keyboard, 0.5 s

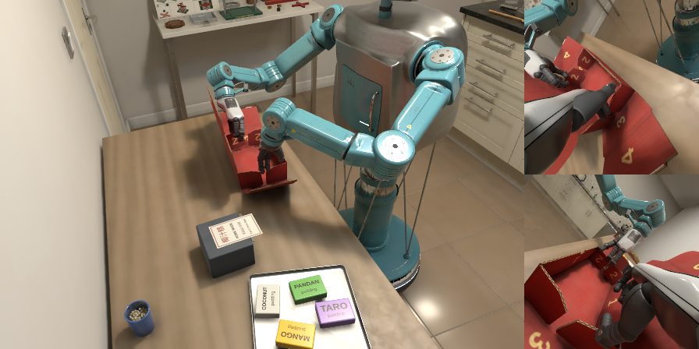R -121 698 1067, -1 97 -25, 33 -24 -91, 28, tips 14 17 107, 16 77 108, 6 43 74. L -22 706 874, -10 92 -37, 30 -33 -90, 0, tips 64 -95 80, 22 -79 105, 6 -81 109. Base. Camera 769, -4 62 78, 100 6 0

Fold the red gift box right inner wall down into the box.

R> d10 r51 w60 thumb 1 1 0 L> index 2 -1 0 middle 0 1 0
